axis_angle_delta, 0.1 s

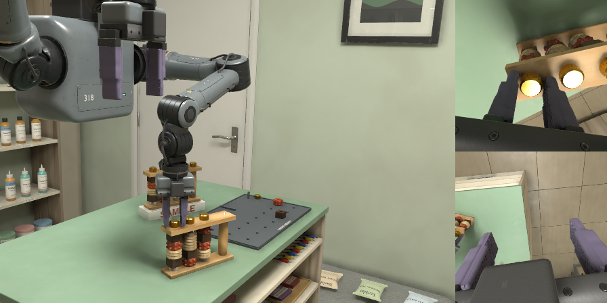R 511 -428 515, 0 0 -100, 0 -100 0, 94. L 350 -52 150, 0 0 -100, 75 66 0, 33. Base. Camera 926 -977 563, -41 89 -20, 90 43 4

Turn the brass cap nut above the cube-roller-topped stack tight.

right position: 0.0 0.0 0.0
left position: 0.0 0.0 0.0; rotation: -0.14 -0.04 -0.99 0.1; gripper: 0.0
base: 0.0 0.0 0.0
